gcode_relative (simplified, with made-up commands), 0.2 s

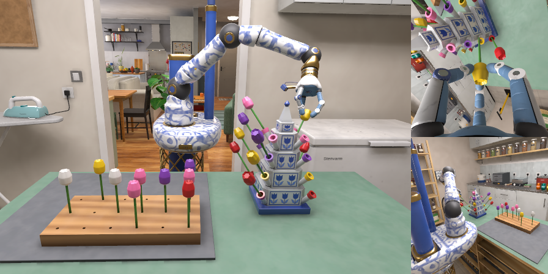R 387 482 274, 56 -21 -81, -34 83 -45, 26, tips 0 -20 146, 20 12 146, -18 11 146. Base. Camera 1293 88 452, -96 3 -28, 3 100 1

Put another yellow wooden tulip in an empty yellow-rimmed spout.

G91 G1 X3.4 Y11.2 Z-12.5 A-0.4 B-1.5 C1.9 S11.8
